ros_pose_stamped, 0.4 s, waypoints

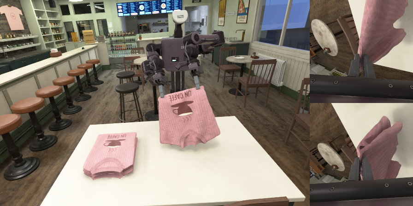R 693 -137 359, 60 12 -79, -78 29 -55, 4. L 727 59 414, 60 11 -79, -78 29 -55, 7. Base. Camera 1638 -106 752, -91 -8 -42, -5 100 -7
right_pose: {position: {x: 0.6925, y: -0.1372, z: 0.3588}, orientation: {x: -0.577, y: 0.750, z: -0.144, w: 0.290}}
right_gripper: {position: 0.0041}
left_pose: {position: {x: 0.7273, y: 0.0586, z: 0.4140}, orientation: {x: -0.576, y: 0.751, z: -0.146, w: 0.288}}
left_gripper: {position: 0.0070}
base: {forward: 0.0000, left: 0.0000, turn_left: 0.000}

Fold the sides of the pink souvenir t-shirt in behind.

right_pose: {position: {x: 0.6720, y: -0.1697, z: 0.3682}, orientation: {x: -0.496, y: 0.794, z: -0.128, w: 0.328}}
right_gripper: {position: 0.0016}
left_pose: {position: {x: 0.7328, y: 0.0105, z: 0.4494}, orientation: {x: -0.497, y: 0.793, z: -0.129, w: 0.328}}
left_gripper: {position: 0.0076}
base: {forward: -0.0001, left: 0.0000, turn_left: 0.000}
